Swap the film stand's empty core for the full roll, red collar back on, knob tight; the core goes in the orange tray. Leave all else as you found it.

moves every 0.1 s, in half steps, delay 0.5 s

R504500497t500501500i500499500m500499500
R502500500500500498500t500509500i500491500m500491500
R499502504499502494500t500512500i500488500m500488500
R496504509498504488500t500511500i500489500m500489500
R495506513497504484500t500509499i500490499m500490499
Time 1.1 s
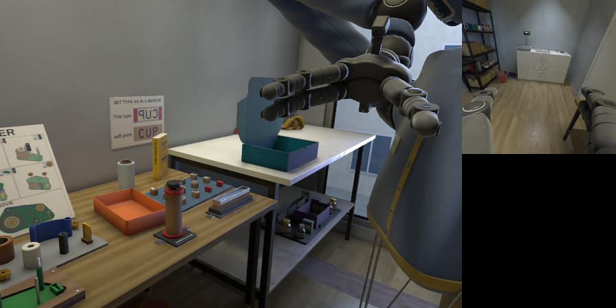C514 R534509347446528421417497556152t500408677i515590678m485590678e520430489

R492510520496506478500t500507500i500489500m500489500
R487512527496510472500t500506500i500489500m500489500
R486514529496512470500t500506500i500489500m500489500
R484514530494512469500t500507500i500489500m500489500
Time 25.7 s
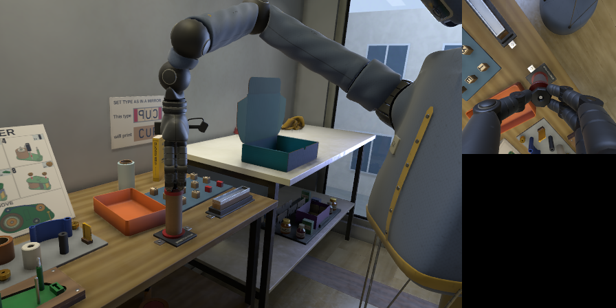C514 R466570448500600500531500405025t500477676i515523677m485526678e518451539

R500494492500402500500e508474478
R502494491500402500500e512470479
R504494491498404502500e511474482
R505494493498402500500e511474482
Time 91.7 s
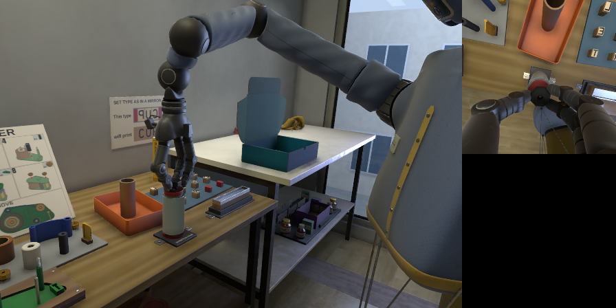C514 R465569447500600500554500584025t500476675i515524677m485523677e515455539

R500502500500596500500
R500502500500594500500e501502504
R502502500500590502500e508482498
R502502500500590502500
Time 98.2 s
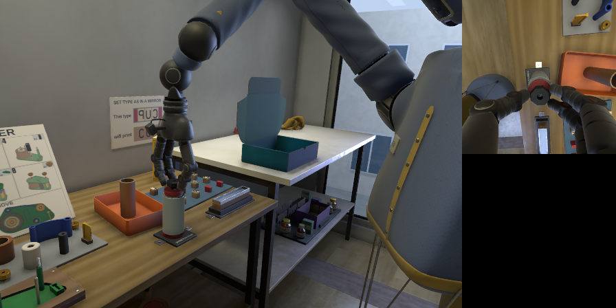C514 R466569447500600500427500568033t500472677i515528678m485527678e534417510

R499498496500594500500t500531485i500474491m500475490e480530531
R497496496500598500500i500475491
R497496496500598500500m500477491e481530528
R498496498500600500500i500476491
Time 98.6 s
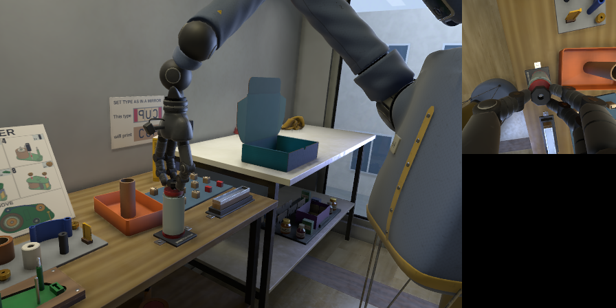C514 R466569446500600500439500579029t500475677i515528678m485525678e534418511

R498496498500600500500
R498496498500598500500e481532526
R498496500500598500500
R498498500502598502500
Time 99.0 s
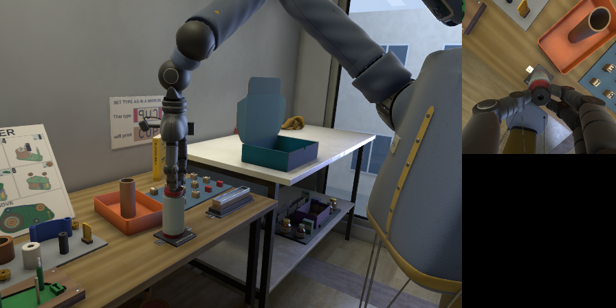C514 R466570446500600500506500600026t500476676i515526677m485523677e530424518

R500496500502598500500e486530521
R500496500500600500500
R500498502500600500500e486530523
R502498502500598500500
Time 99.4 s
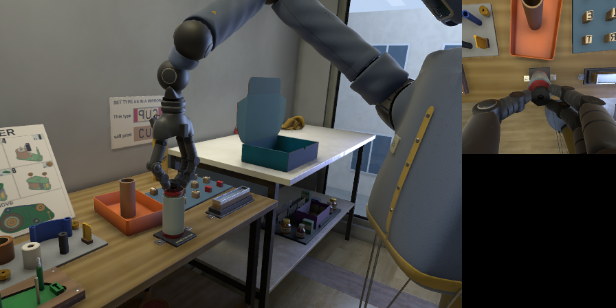C514 R465569446500600500573500568026t500476676i515526677m485523677e526430524

R502498502502596500500
R502498502502596500500e487528517
R504498501500596500500
R504498499500594502500
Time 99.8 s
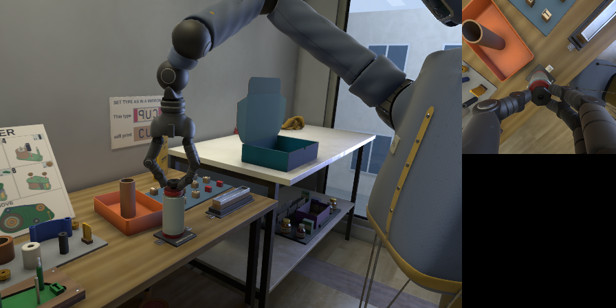C514 R465569447500600500600500499026t500477676i515526677m485523677e523437530

R504498499502594500500e490526510
R506498499502594500500
R506498499502594500500e490526512
R506498499500594500500
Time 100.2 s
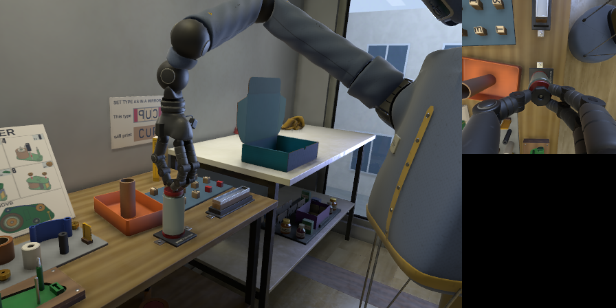C514 R465569448500600500573500431026t500477676i515526677m485523677e521443534

R505498497500594500500e490526510
R505498497502594500500
R505498495502594500500e487526505
R505498495500594500500
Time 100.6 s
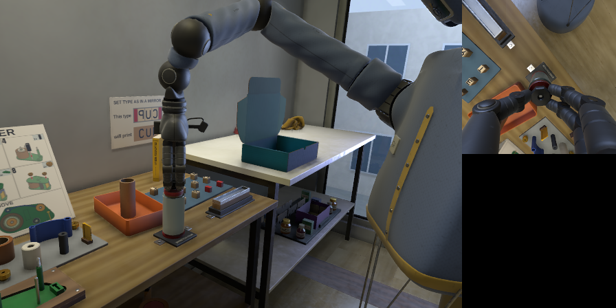C514 R465570448500600500509500400026t500477676i515526677m485523677e519448538

R505498495500594500500e489526506
R505498495500592500500t500521491i500483494m500483494e494512501
R503498493500580500500t500506498i500495499m500495499e502488491
R503498495500564498500t500499500i500501500m500501500e504486491
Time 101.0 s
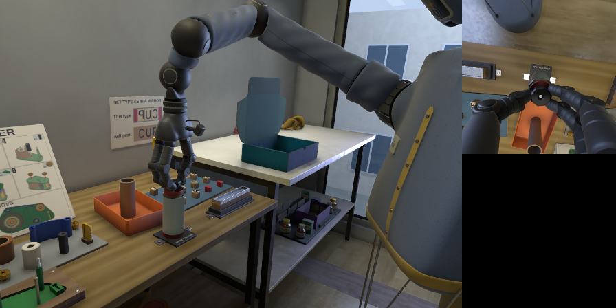C514 R466570448500600500440500420026t500477676i515526677m485523677e517454540

R503498495500536498500t500498500i500502500m500502500
Rt500497500i500503500m500503500
Rt500495500i500504500m500504500
Rt500492500i500507500m500507500
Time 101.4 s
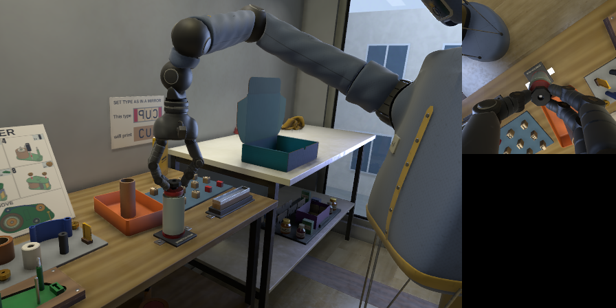C514 R466570448499600500403499478026t500476676i515526677m485523677e515458542

Ri500505500m500508500
Ri500501500m500504500
R502498500500486500500
R502498500500464502500
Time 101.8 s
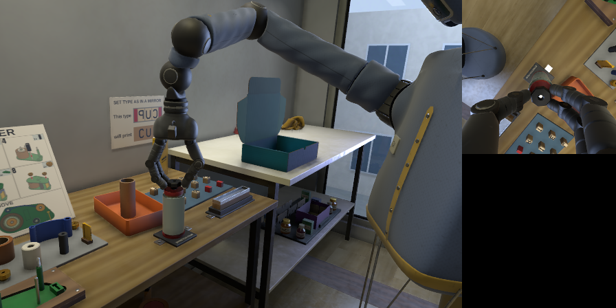C514 R467569447500600500400500500032t500473676i515529678m485527678e516455541

R502496500500438502500
R500496500500418500500e506480491
R500498500500408500500
R500496500500404500500e508478488
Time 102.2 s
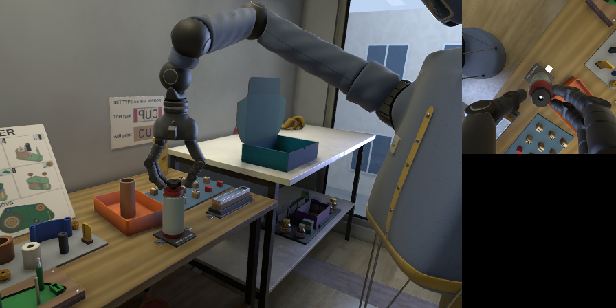C514 R467570447500600500400500498045t500466676i515534678m485533678e516455541

R500498500500404500500
R498496500500404500500e508478488
R498496500500404500500
R498498498500404502500e507478486
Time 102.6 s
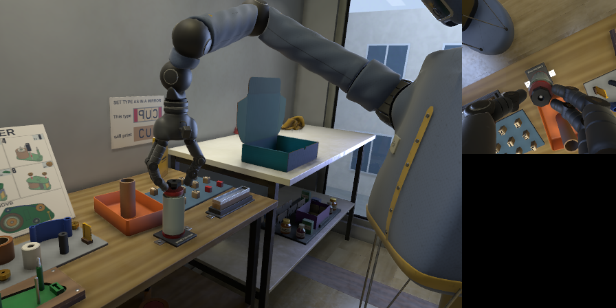C514 R466570448500600500414500449045t500466676i515533678m485533678e517453540

R498498498500404502500
R499496496500404500500e509476482
R499496496500404500500
R499496496500404500500e509476482
